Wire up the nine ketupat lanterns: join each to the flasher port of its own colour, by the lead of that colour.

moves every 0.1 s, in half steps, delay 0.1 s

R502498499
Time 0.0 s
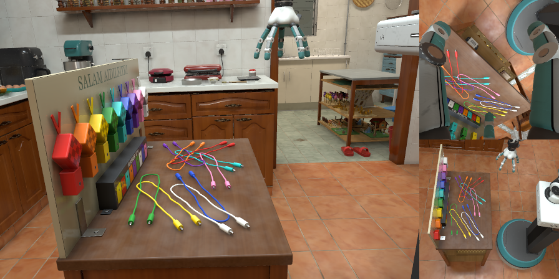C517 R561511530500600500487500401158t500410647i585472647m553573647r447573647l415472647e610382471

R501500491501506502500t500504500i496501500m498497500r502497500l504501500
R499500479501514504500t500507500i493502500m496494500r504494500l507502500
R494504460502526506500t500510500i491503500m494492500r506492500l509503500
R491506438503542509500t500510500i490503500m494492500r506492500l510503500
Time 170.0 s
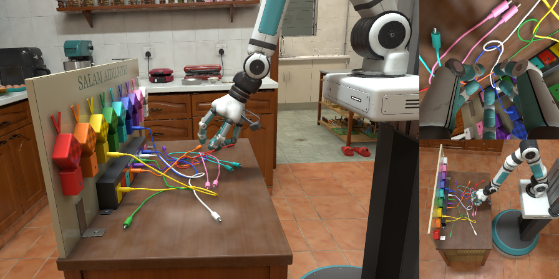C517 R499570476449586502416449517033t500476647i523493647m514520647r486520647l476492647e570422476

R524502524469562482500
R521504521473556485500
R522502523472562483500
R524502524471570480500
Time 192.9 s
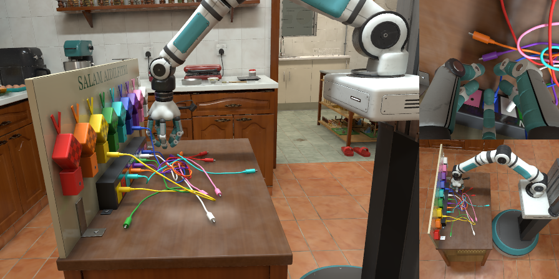C517 R459581514495600507440503420033t500476647i524493647m514520647r485520646l476492646e540454493

R522528504506500506500
R522532504506498506500
R518532503506498505500
R511526501
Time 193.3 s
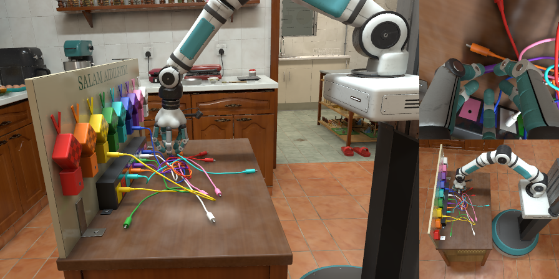C517 R463587515491599511441504419033t500476647i524493647m514520647r485520646l476492646e540453492

R505522503
R505518503499500498500
R503510503494500495500
R499504502489500493500
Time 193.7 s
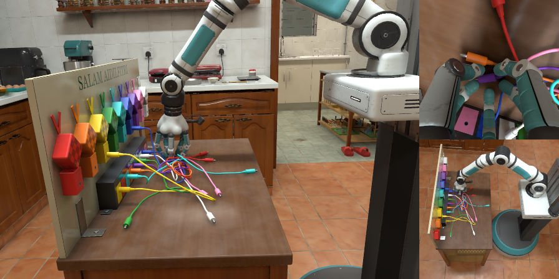C517 R464592515492599512441505419033t500476647i523493647m514520647r485520646l477492646e539456493

R499506502487500491500l500501501
R501508502489500491500
hold
hold
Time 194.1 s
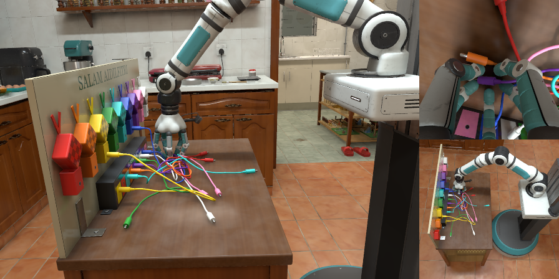C517 R464592515497600504441502419033t500476647i523493647m514520647r485520646l476492647e537459495

hold
hold
Ri501500501
R502500501
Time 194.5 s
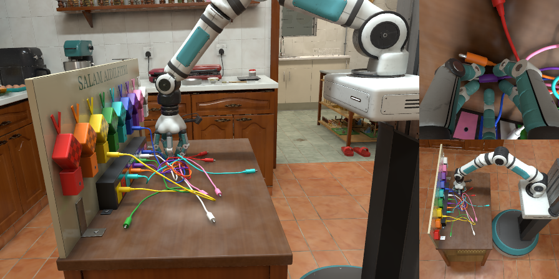C517 R464593515498600504441502419033t500476647i522492646m514520647r485520646l477493647e537459495

R501490502
R500478500501500502500i502500501
R499462498501500504500
R496450495502500506500i501500500
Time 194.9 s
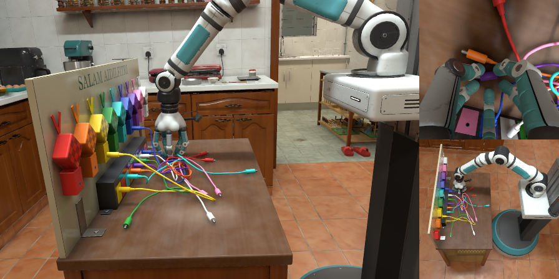C517 R464590515497600504441502419033t500476647i523493647m514520647r485520646l477493647e538458495

R492452494503500503500
R489462493502500501500i499500500
R491478492502500501500
R492488494
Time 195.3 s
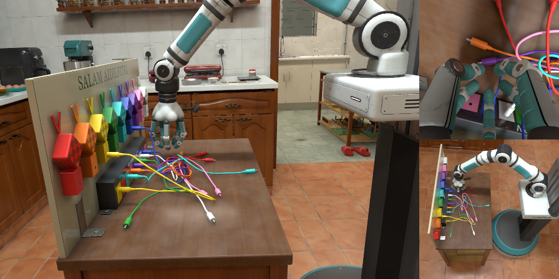C517 R462581514495600506441502419033t500476647i524493647m514520647r485520646l477493647e541452493

R497496497502500499500
hold
hold
hold
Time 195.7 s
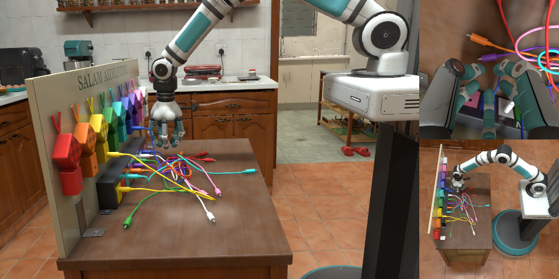C517 R461580513495600507441503419033t500476647i523493647m514520647r485520646l477493647e541452492

R509508503502504501500
R516518504503508503500
R518528505506512505500
R519534507508512506500
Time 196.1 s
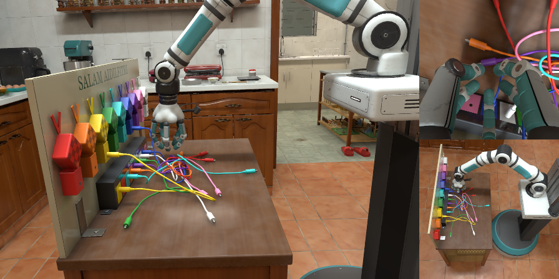C517 R463583514494599509438503422033t500476647i523493647m514520647r485520646l477493647e541452492

R514532504506508505500
R509526501
R507522502500502500500
R503518503498502499500
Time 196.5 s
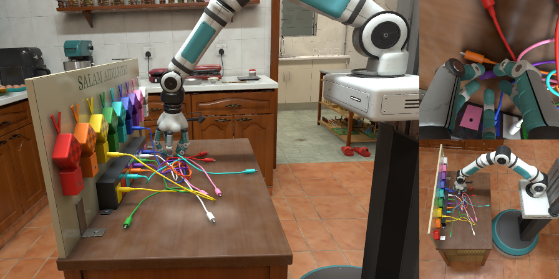C517 R465590514492599513434504425033t500476647i523493647m514520647r485520646l477493647e539454492

R501510504494500495500
R501506502489500493500i501500500
R501508502488500493500t500499500l500499500
R501510502488500493500i501500499
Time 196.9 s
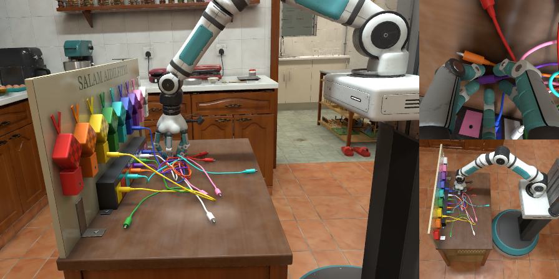C517 R464592515495600508434503425033t500476647i523492647m514520647r485520646l477493646e538457494

hold
hold
hold
Ri501500501l500501501
